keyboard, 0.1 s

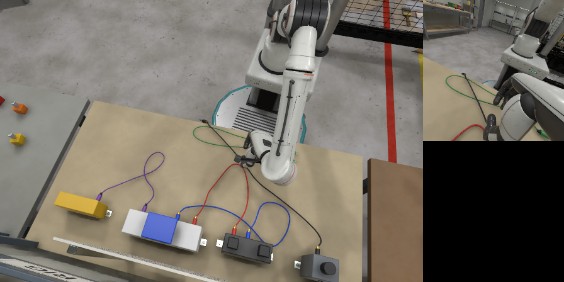R 120 995 412, -30 95 5, 21 1 98, 13, tips 24 42 155, 24 91 157, 9 62 105, -14 57 94, -31 56 84. Base. Camera 1875, -1 90 43, 100 1 0

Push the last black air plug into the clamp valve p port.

> a13 w15 e4 x1
